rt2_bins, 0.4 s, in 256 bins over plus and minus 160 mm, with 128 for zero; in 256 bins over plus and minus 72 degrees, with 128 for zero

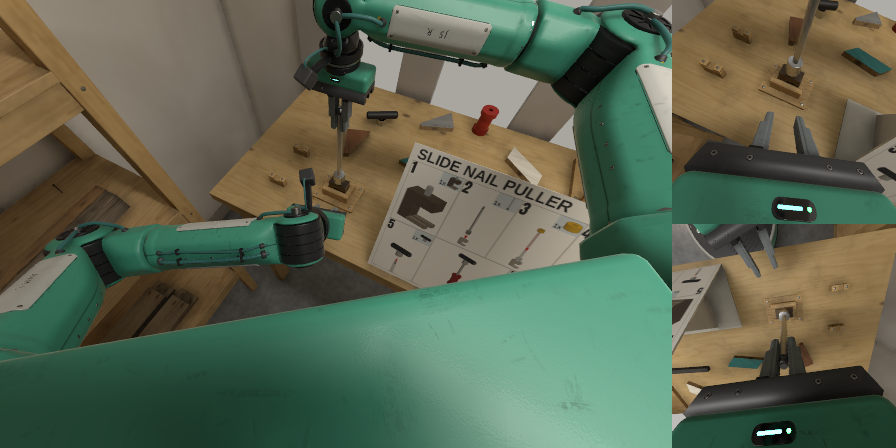R 570 -97 245, 0 0 -100, 58 82 0, 12. L 460 -45 95, 66 -27 -71, -37 -93 1, 30. Base. Camera 121 -12 632, 49 -8 -87, -17 -99 0

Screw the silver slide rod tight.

0 128 128 128 128 127 38 255 128 128 128 128 128 128 185 128 128 128
